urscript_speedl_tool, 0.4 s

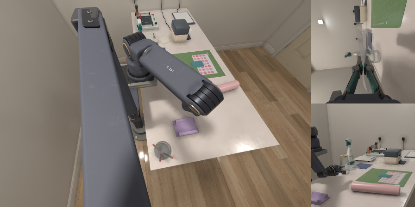R 134 524 474, -17 11 98, 2 99 -11, 1. Camera 637, 0 89 47, 100 0 0

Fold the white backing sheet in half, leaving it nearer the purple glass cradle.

speedl(in_tool([-0.138, 0.135, -0.102, -0.36, 0.01, -0.01]), a=5)
rq_move(255)
